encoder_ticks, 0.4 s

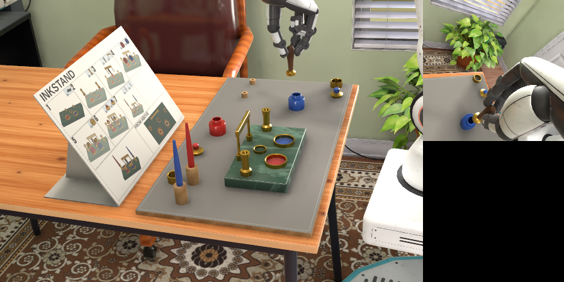R joints 11 5 101 -69 112 85, 464 -208 927, 0 -1 -100, -61 -79 0, 12, tips 22 49 176, 34 82 178, 9 81 178, -14 59 80, -31 59 73. Torso joints 322. Camera -6 1199 1513, 40 -77 -50, -91 -41 -8
2170,2107,3201,1260,3323,3017,12,22,49,176,34,82,178,9,81,178,-14,59,80,-31,59,73,322

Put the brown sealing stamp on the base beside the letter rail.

2025,2041,3266,1264,3340,3016,0,22,57,174,33,78,176,9,77,176,-15,61,79,-31,60,72,322
